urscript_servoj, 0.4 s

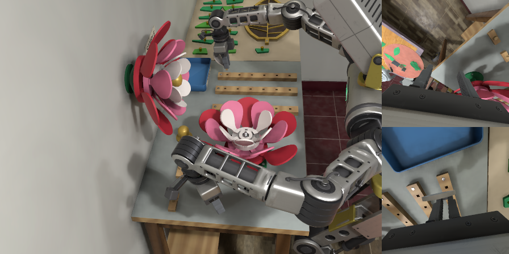R joints 100 33 -120 41 115 -90 2, 565 -366 77, -14 0 -99, 4 -100 0, 13. L joints 131 62 -124 79 -62 106 52, 415 407 212, -19 -14 -97, 61 -79 0, 60. Torso joints 308. Base. Camera 209 1012 1086, 27 -67 -69, -95 -28 -10
servoj([1.7513, 0.5673, -2.0914, 0.7114, 2.0010, -1.5633, 0.0284]) # right
rq_move(225) # right
servoj([2.2932, 1.0865, -2.1674, 1.3781, -1.0848, 1.8485, 0.9086]) # left
rq_move(116) # left
set_torso([0.308])
set_base([0.000, 0.000, 0.0000])

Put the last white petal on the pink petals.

servoj([1.9193, 0.6242, -2.1021, 1.1012, 2.0599, -1.5348, 0.6764]) # right
rq_move(233) # right
servoj([2.2924, 1.0870, -2.1676, 1.3788, -1.0853, 1.8473, 0.9087]) # left
set_base([0.000, 0.000, -0.0003])
